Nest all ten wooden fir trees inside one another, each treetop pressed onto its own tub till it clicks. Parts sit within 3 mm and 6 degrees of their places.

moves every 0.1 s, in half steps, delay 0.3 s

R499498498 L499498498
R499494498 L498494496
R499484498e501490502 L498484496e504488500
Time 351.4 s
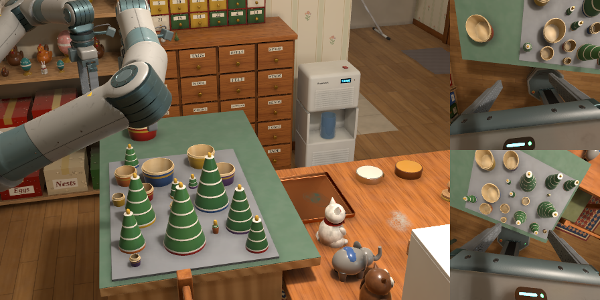C528 R446655588500600500543500410128e457604506 L395673665500600500543500410128e332620721

R497470497e501474502 L499470498e503472501
R497454497e501458502 L499452498e502456499
R497440497e499448503 L497438499e504448498
R498434496e499446503 L497434497e504444498
R499436498e502446504 L498438496e504446498
R499442498e502448504 L499442498e504446500
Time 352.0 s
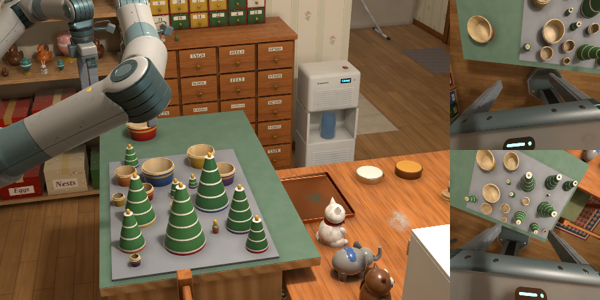C528 R446652588500600500543500410128e457601506 L395670665500600500543500410128e332617721

R499444498e502448504 L499442498e504446500
R499444498e501448502 L499442498e504446500
R497442497e501448502 L498442496e504446500
R497444497e501448502 L498444496e504446500
R497444497e501448502 L498444496e504446500
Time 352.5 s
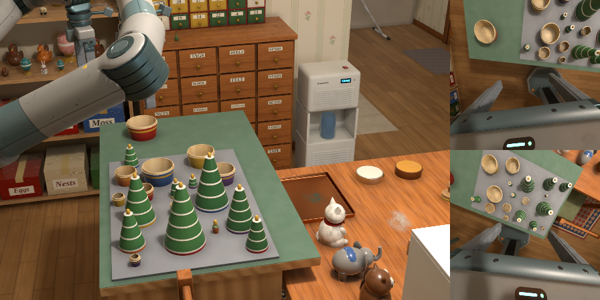C528 R446639588500600500543500410128e457590506 L395658665500600500543500410128e332605720

R498446496e501448502 L499444498e504448500
R499446498e503450501 L499446498e503448501
R499444498e503448501 L499444498e503446501
R499448498e503448503 L497448497e503446501
R498456496e504454500 L497456497e503452501
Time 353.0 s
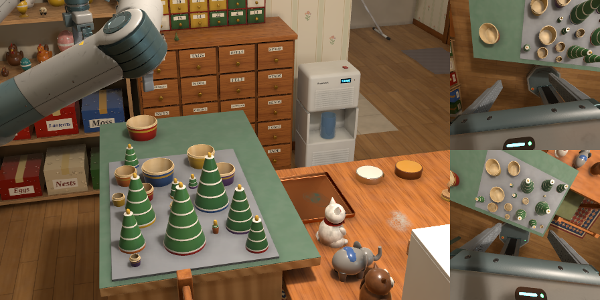C528 R446627588500600500543500410128e457576506 L395645665500600500543500410128e332592720

R498472496e504470500 L497472497
hold
hold
L499496498
hold
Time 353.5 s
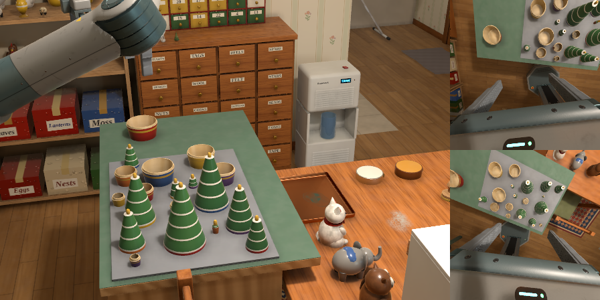C528 R446619588500600500543500410128e457568506 L395637665500600500543500410128e332584721

hold
hold
B500498495
B499492485
B497485471
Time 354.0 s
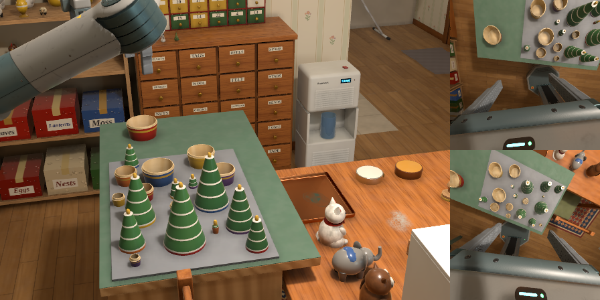C528 R446619588500600500543500410128e457568506 L395637665500600500543500410128e332584721

B496478458
B495472446
B494467437
B492464430
B492462426
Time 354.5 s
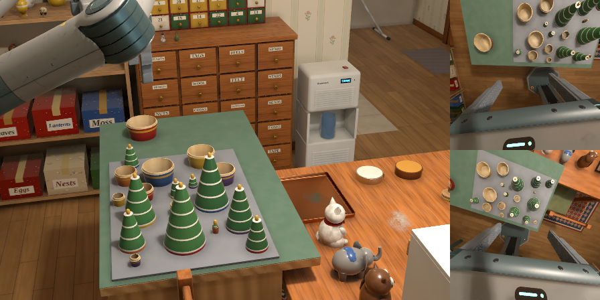C528 R450619569500600499534499406128e454568489 L406637651500600499534499406128e347583713

B491461424
B492462426
B492465430
B493468436
B494472445
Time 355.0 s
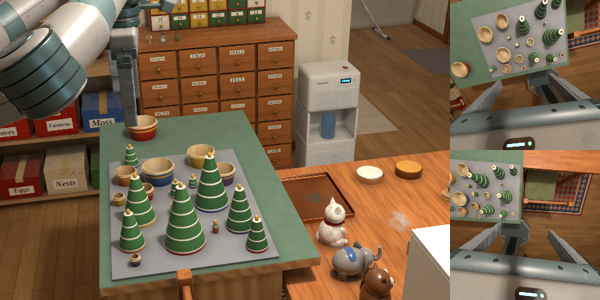C528 R451619514500600500508500400128e435568438 L431637604500600500508500400128e388584682

B496478458
B498486471
B499493484
hold
hold
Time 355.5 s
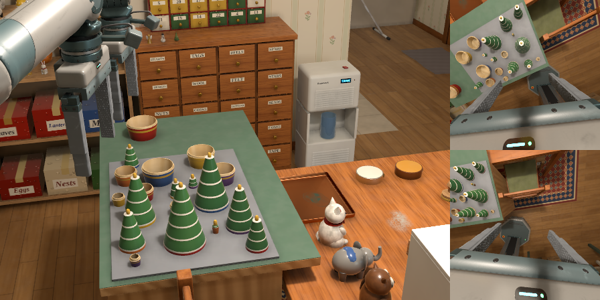C528 R442619472500600501488501401128e409568399 L440637564500600501488501401128e417584648

hold
hold
hold
hold
hold
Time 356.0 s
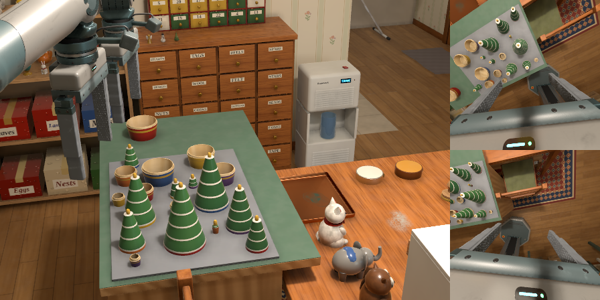C528 R442619471500600500486500401128e405568395 L441637563500600500486500401128e420584643

hold
L501502502500500500460
L518520505500500500460
L538544511500500500460
L561570518500500500460
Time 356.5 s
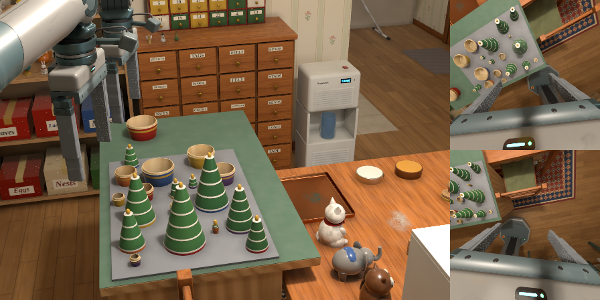C528 R441619470500600500486500401128e405568395 L441637562500600500486500401128e420584643

L579590523500500500460
L589602527499500498478
L592608528
L592612528501500497500e519558494
L591614526e521552488
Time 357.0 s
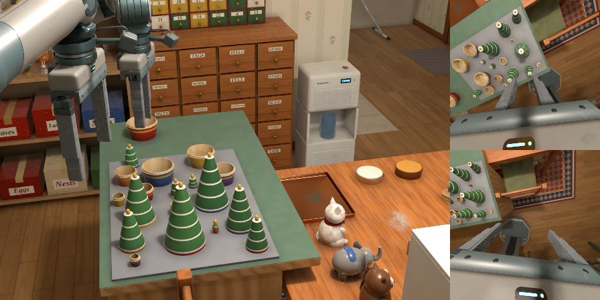C528 R441619470500600500486500401128e405568395 L451648565499600500486500401030e421590644

L590618525e522552486
L588622524e523556483
L581626523e525558478
L573630520
L563634513
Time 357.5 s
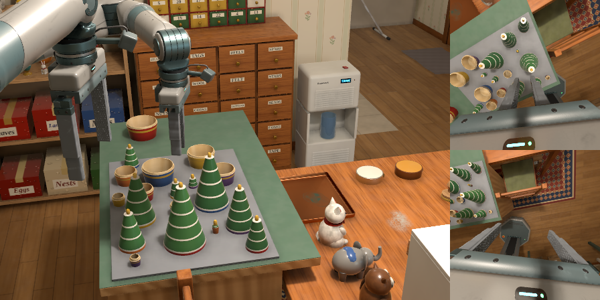C528 R441619470500600500486500401128e405568395 L470671571499600500486500401030e425601643

L555638510
L545642506
L537640503e522570466
L527628501e518562468
L517610499e518550468
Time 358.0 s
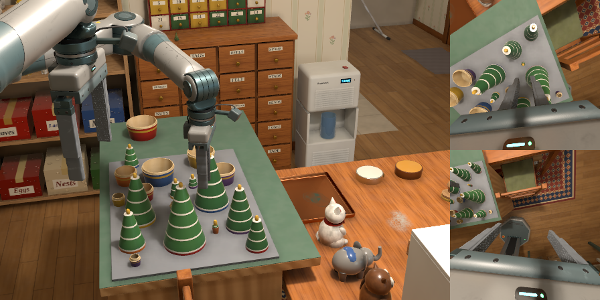C528 R442619470500600500486500401128e405568395 L484698574499600500486500401030e429613638

L508586498e513546474
L503566497e509534481
L499546498e505528487
L499530498
hold
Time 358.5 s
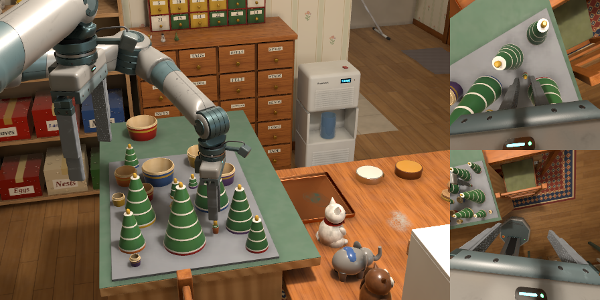C528 R442619470500600500486500401128e405568395 L489721574499600500486500401030e433625633

hold
hold
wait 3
L497496497
L495494498
hold
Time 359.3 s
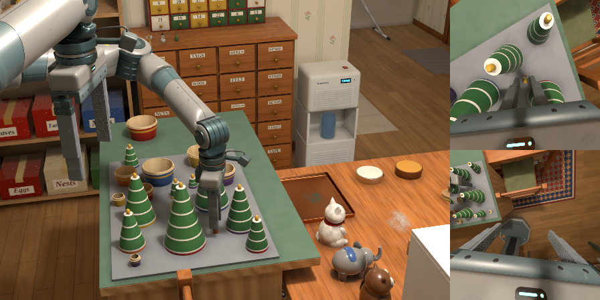C528 R441619470500600500486500401128e405568395 L489727574500600500486500401030e433629631

hold
hold
hold
L497498499500500500470
hold
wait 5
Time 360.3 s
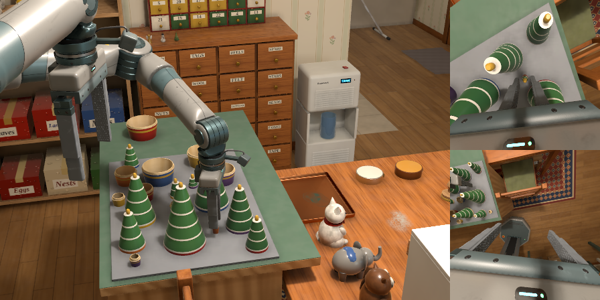C528 R441619470500600500486500401128e405568395 L489726574500600500486500401030e433628632

hold
L501484488
L506460469
L506438445
L500428419
L485430399e535472447
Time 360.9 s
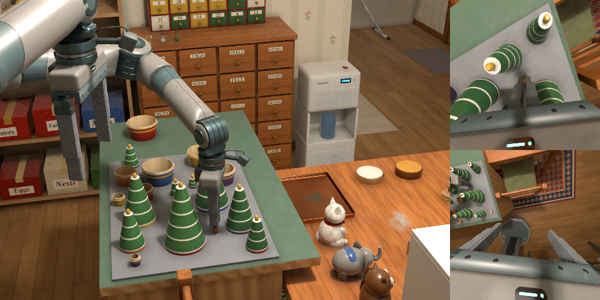C528 R441619470500600500486500401128e405568395 L489725574500600500486500401008e433628632

L470438386e538474439
L448454385e533478443
L425468394
L400484411
L379498432
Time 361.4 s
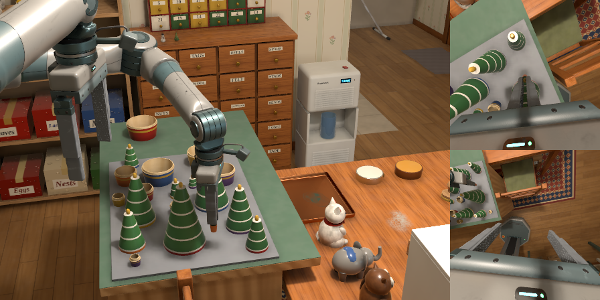C528 R442619470500600500486500401128e405567395 L487713556500600500486500401008e438623624

L365510454
L354520474e492518512
L354526490e489522518
L360530502e487524519
L378528507
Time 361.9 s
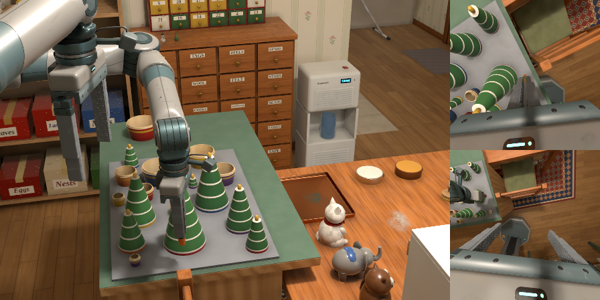C528 R441619470500600500486500401128e405568395 L466711541501600500486500401008e441622619

L403522509
L433516508
L463508506
hold
hold
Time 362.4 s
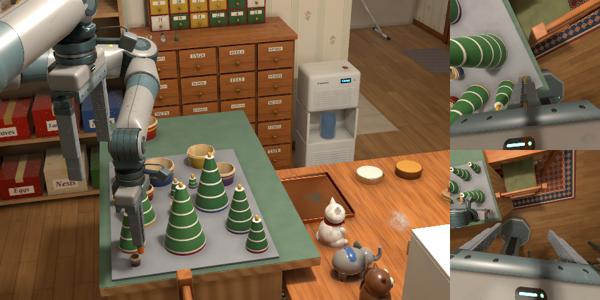C528 R441619470500600500486500401128e405568395 L442717541501600500486500401008e438627623

L496498500
hold
L497500499
L498518501
L498536501
L496542502
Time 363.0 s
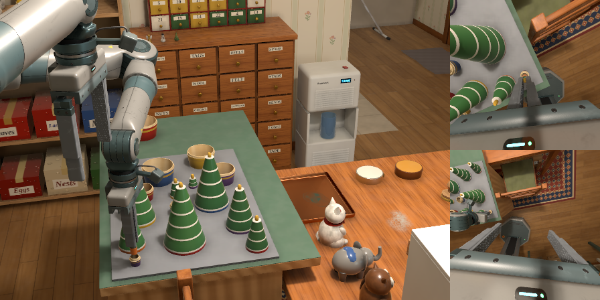C528 R441619470500600500486500401128e405568395 L439718542500600500486500401008e438628624

L498534501
L497522499
L497514499
hold
hold
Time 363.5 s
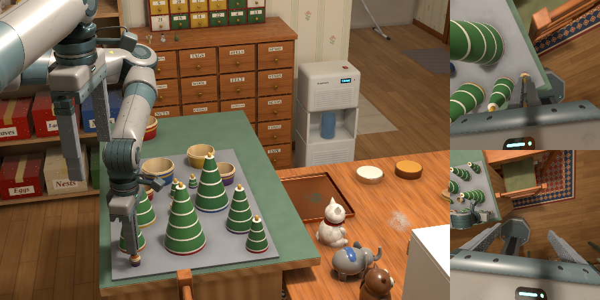C528 R442619470500600500486500401128e405568395 L439724542500600500486500401008e437632624

hold
hold
hold
L498498501500500500521
hold
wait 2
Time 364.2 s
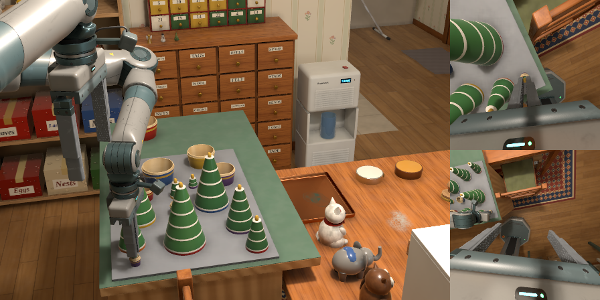C528 R441619470500600500486500401128e405568395 L439725542500600500486500401008e437633623

L500496500
L509480500
L518460505
L530444517e498458519
L537438534e490452531
L540442559e476448553
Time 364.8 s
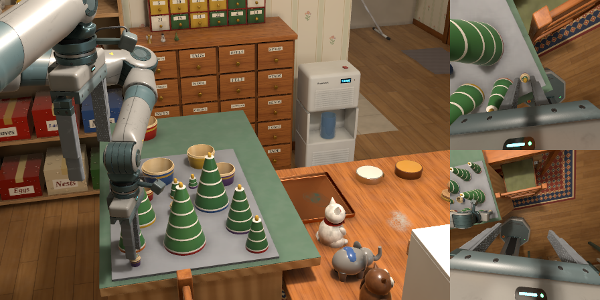C528 R441619470500600500486500401128e405568395 L439725542500600500486500401029e437633623

L539448581
L535456605
L530464623
L529472636
L529480645
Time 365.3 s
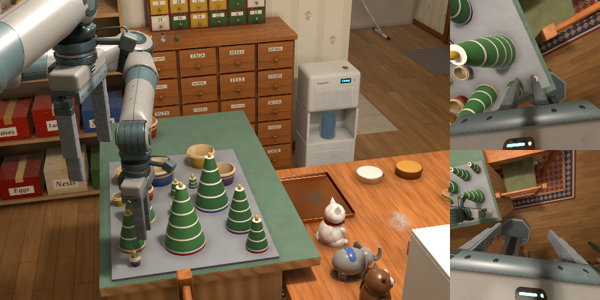C528 R441619470500600500486500401128e405568395 L446714550500600500486500401029e434624631

L532488646e414482586
L534494647e418482575
L538500645
L541504646
L543508643
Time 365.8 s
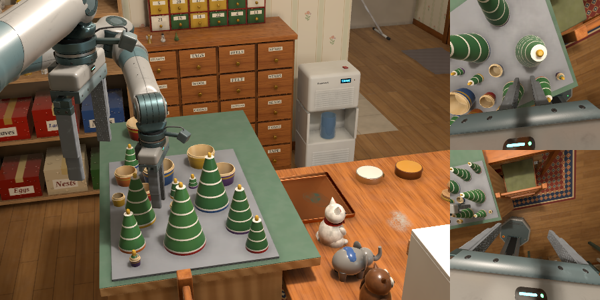C528 R441619470500600500486500401128e405568395 L453709577500600499486499401029e418619651

L543514643
L543520638
L541522633e471502518
L536528622e481502511
L529532606
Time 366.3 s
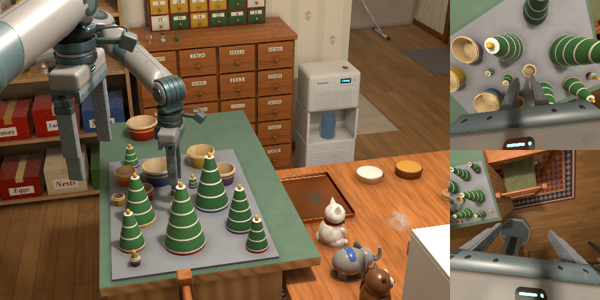C528 R441619470500600500486500401128e405568395 L462710606499600499486499401029e403618662

L520536583
L515540561
L508542536
L501544517
L500536504
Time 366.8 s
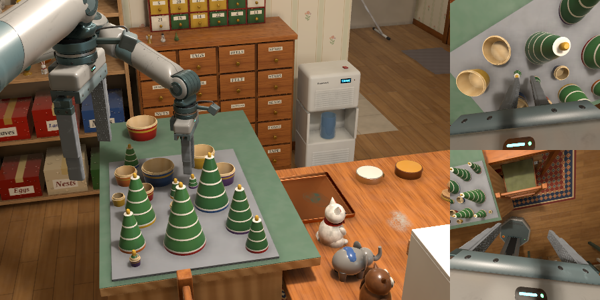C528 R442619470500600500486500401128e405568395 L470716629499600499486499401029e398619665

L497528499
hold
L497506499
hold
hold
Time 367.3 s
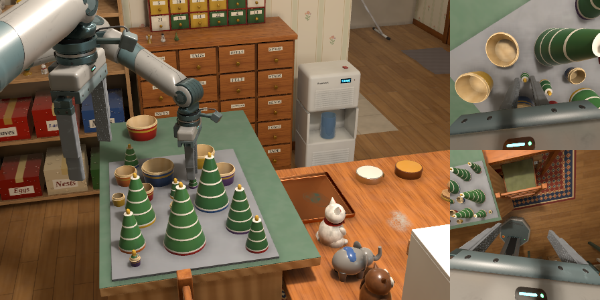C528 R442619470500600500486500401128e405568395 L471725634500600500486500401029e399621665

hold
L497496499500500500470
hold
hold
hold
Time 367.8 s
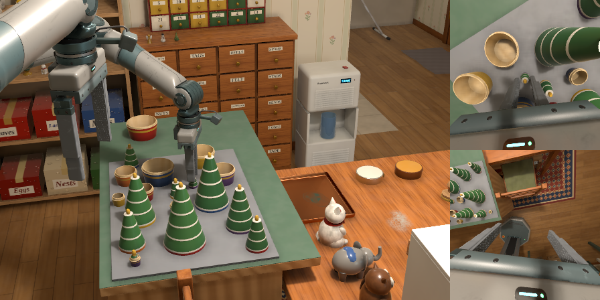C528 R441619470500600500486500401128e405568395 L471726634500600500486500401029e399622664

L498494496
L500478487
L504456474
L502434457
L498418442
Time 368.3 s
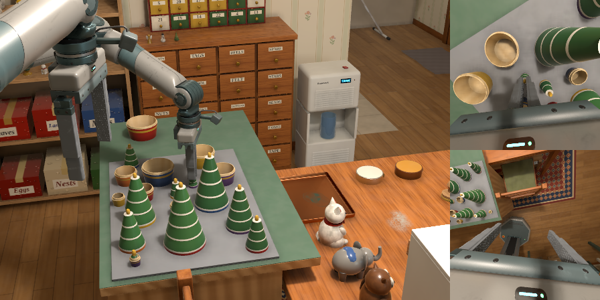C528 R441619470500600500486500401128e405568395 L471725634500600500486500401008e399622664

L489412424e515472493
L478414409e515470493
L466426392e521474488
L456436379e529484482
L451450369e539486475
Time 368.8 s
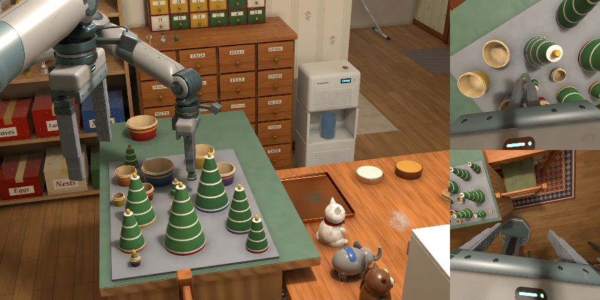C528 R441619470500600500486500401128e405568395 L471712624500600500486500401008e400619665

L448462361e548490469
L444476358e559492460
L445486356
L446494353
L449502354
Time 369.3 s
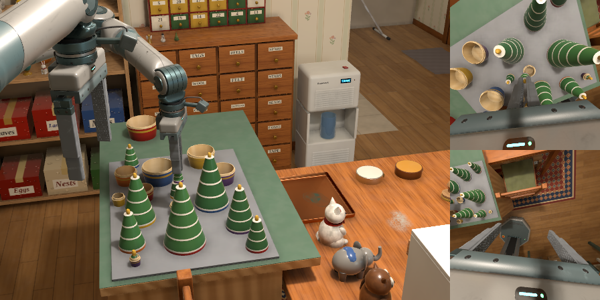C528 R441619470500600500486500401128e405568395 L462701600500600500486500401008e405614661

L451512353
L453520354e590516408
L453530359
L453536368
L448540385
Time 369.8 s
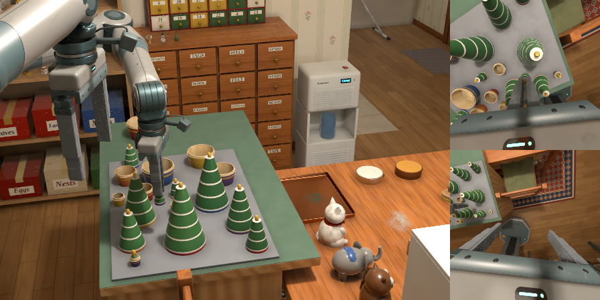C528 R441619470500600500486500401128e405568395 L451702568500600501486501401008e423616646

L447540403
L453536427
L461528449
L476518471
L485508487
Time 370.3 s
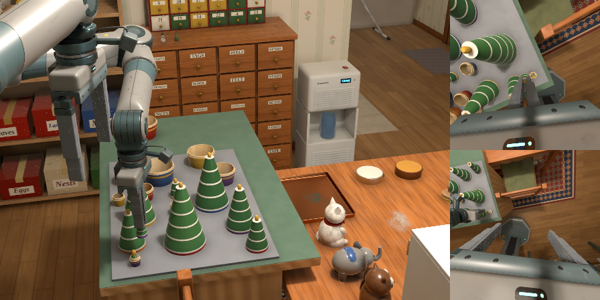C528 R442619470500600500486500401128e405568395 L443709547500600500486500401008e435621630

hold
hold
hold
L497512499e502504495
L497526499e502510495
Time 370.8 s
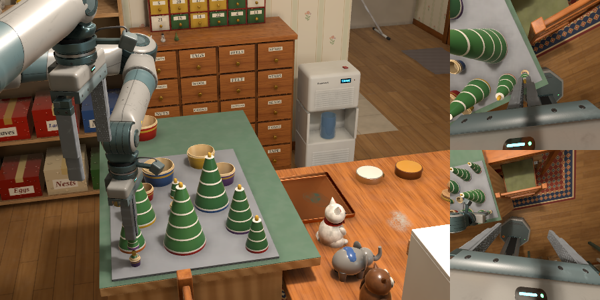C528 R441619470500600500486500401128e405568395 L439712542500600500486500401008e438625625

L497538499
L498540501
L500534500
L498526501
L497522499
L497520499499500498500
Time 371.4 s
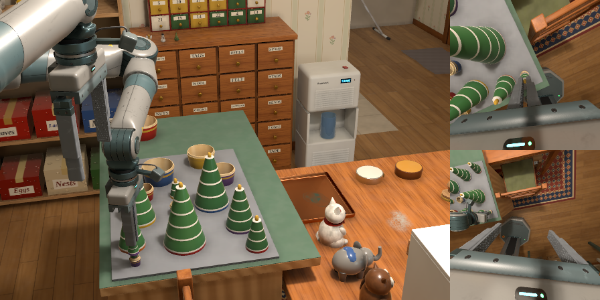C528 R441619470500600500486500401128e405568395 L439717542500600500486500401008e438627624

L497518499
L498520501
L498520501
hold
L498518501
